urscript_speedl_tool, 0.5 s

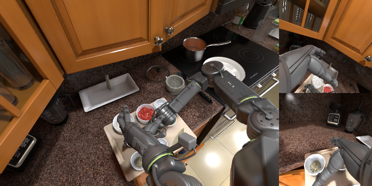R -26 709 232, -9 83 -55, -99 0 16, 81, tips 12 -31 89, 18 110 90, 3 110 91, -11 111 88, -26 105 70. L -5 355 208, 18 40 90, 97 8 -23, 81, tips 13 10 103, 18 -89 104, 3 -89 105, -11 -90 102, -24 -88 86. Camera 1752, -3 79 61, 100 4 0

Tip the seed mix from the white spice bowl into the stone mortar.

speedl(in_tool([0.007, 0.002, 0.094, 0.00, 0.00, 0.00]), a=5) # right
rq_move(0) # right
set_thumb([0.000, 0.024, 0.018]) # right
set_index([0.000, -0.027, 0.019]) # right
set_middle([0.000, -0.024, 0.018]) # right
set_ring([0.000, -0.028, 0.022]) # right
set_little([0.006, -0.023, 0.024]) # right
speedl(in_tool([0.000, 0.000, 0.000, 0.00, 0.00, 0.00]), a=5) # left
rq_move(0) # left
set_thumb([0.000, 0.000, 0.000]) # left
set_index([0.000, 0.000, 0.000]) # left
set_middle([0.000, 0.000, 0.000]) # left
set_ring([0.000, 0.000, 0.000]) # left
set_little([0.000, 0.000, 0.000]) # left
